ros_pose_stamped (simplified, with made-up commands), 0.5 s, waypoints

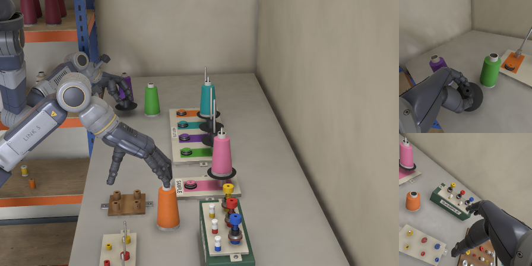R 478 -405 1087, 0 0 -100, 100 -1 0, 96, tips 15 -12 123, 21 106 124, 4 106 125, -13 107 122, -28 104 102. L 399 560 894, 44 -25 -87, -50 -87 0, 25, tips 15 -27 124, 24 -68 125, 6 -68 125, -10 -42 56, -22 -42 51. Base. Camera 530 -1515 1693, 6 91 -41, 100 -8 -1
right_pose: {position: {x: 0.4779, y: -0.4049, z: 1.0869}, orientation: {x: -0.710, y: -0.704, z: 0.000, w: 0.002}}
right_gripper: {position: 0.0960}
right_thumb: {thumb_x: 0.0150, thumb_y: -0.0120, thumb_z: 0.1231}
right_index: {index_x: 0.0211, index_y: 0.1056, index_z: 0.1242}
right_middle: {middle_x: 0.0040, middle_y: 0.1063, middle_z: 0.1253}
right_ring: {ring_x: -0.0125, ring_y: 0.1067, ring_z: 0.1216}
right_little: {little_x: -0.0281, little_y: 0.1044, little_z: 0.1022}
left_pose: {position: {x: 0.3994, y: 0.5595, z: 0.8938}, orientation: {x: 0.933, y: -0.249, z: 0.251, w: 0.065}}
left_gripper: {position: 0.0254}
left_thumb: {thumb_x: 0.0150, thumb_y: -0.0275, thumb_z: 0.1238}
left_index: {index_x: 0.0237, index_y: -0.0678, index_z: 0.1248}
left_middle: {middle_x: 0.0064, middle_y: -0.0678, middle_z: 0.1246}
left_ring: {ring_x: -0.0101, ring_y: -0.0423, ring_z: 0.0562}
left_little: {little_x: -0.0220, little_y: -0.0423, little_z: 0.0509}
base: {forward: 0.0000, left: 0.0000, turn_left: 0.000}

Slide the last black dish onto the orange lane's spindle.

right_pose: {position: {x: 0.4779, y: -0.4048, z: 1.0869}, orientation: {x: -0.710, y: -0.704, z: 0.000, w: 0.002}}
right_thumb: {thumb_x: 0.0149, thumb_y: -0.0120, thumb_z: 0.1231}
left_pose: {position: {x: 0.4361, y: 0.5532, z: 1.0663}, orientation: {x: 0.936, y: -0.252, z: 0.239, w: 0.063}}
left_gripper: {position: 0.0108}
left_thumb: {thumb_x: 0.0165, thumb_y: -0.0459, thumb_z: 0.1181}
left_index: {index_x: 0.0224, index_y: -0.0580, index_z: 0.1221}
left_middle: {middle_x: 0.0061, middle_y: -0.0578, middle_z: 0.1209}
left_ring: {ring_x: -0.0105, ring_y: -0.0418, ring_z: 0.0568}
left_little: {little_x: -0.0214, little_y: -0.0414, little_z: 0.0516}
base: {forward: -0.0001, left: 0.0000, turn_left: 0.000}
